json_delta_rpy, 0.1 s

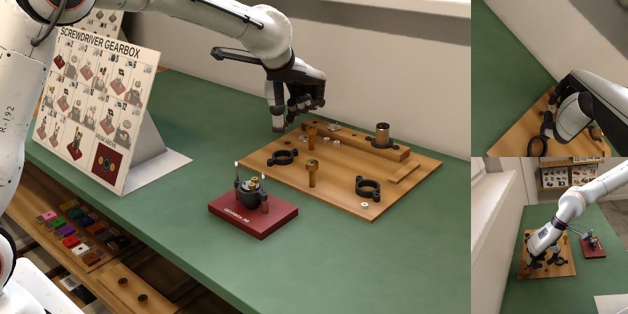R 769 63 49, 0 0 -100, 96 29 0, 7, tips 24 47 155, 25 87 157, 9 62 105, -14 57 94, -30 55 85. Base. Camera -20 -633 566, 58 65 -49, 71 -70 -8

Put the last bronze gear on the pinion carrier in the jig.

{"arm": {"position": {"x": -0.5, "y": 0.9, "z": -7.2}}}
